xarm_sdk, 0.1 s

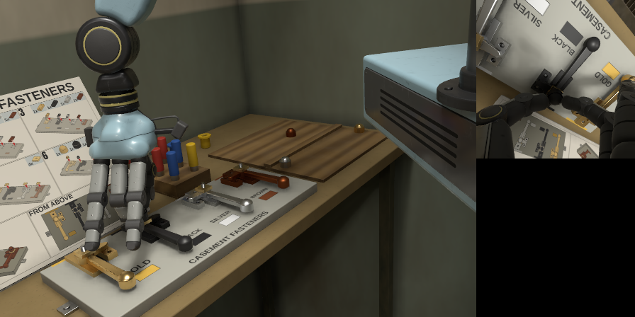R 329 570 61, -6 2 -100, -98 17 7, 19, tips 0 -23 158, 30 112 167, 0 20 161, -30 117 164. Base. Camera -372 403 401, 94 -1 -35, -6 -99 -11
arm.set_servo_cartesian([329.4, 569.9, 61.2, 176.2, 0.3, -99.8])
arm.set_gripper_position(108)
arm.move_thumb(0.0, -23.1, 158.0)
arm.move_index(30.3, 112.3, 167.3)
arm.move_middle(0.0, 19.6, 160.6)
arm.move_ring(-30.3, 116.5, 164.1)
base.move(0.0, 0.0, 0.0)

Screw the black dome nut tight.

arm.set_servo_cartesian([329.0, 569.4, 60.3, 176.2, 0.2, -79.6])
arm.set_gripper_position(128)
arm.move_thumb(0.0, -25.2, 158.0)
arm.move_index(30.3, 113.9, 166.2)
arm.move_middle(0.0, 21.7, 160.6)
arm.move_ring(-30.3, 117.3, 163.5)
base.move(-0.1, 0.0, 0.0)
